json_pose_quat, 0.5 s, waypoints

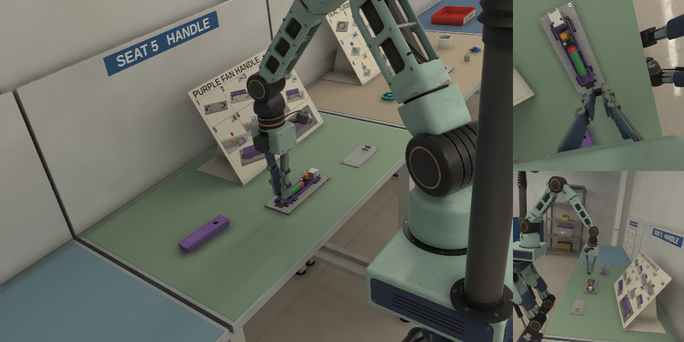R 483 -87 73, -1 1 -100, -99 13 1, 16. Base. Camera -246 725 785, 60 -61 -51, -76 -63 -14
{"arm": {"position": [0.483, -0.087, 0.073], "rotation": [0.001, 0.660, -0.752, -0.005], "gripper": 0.016}, "base": [0.000, 0.000, 0.000]}

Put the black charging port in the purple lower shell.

{"arm": {"position": [0.503, -0.109, 0.053], "rotation": [-0.003, 0.703, -0.711, -0.004], "gripper": 0.000}}
